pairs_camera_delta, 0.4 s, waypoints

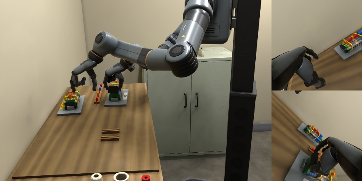R -114 -19 1423, -4 84 53, -99 -11 10, 29, tips 15 14 123, 26 74 125, 6 45 63, -14 43 56. L -220 -8 1194, 4 94 33, 99 -8 13, 46, tips 16 -3 123, 27 -89 125, 6 -44 74, -13 -40 66. Base. Camera 546, -5 -94 -33

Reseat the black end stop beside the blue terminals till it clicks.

R: position x=+0 y=+18 z=+9 rotation rx=+3.4 ry=-0.7 rz=+1.1 grip=-14 thumb thumb_x=+6 thumb_y=+20 thumb_z=-3 index index_x=-2 index_y=-19 index_z=-5 middle middle_x=+0 middle_y=+0 middle_z=-1 ring ring_x=+0 ring_y=+0 ring_z=+0 | L: position x=+0 y=+0 z=+0 grip=+1 thumb thumb_x=+0 thumb_y=+0 thumb_z=+0 index index_x=+0 index_y=+0 index_z=+0 middle middle_x=+0 middle_y=+0 middle_z=+0 ring ring_x=+0 ring_y=+0 ring_z=+0 | base forward=+0 left=+0 turn_left=+0.0
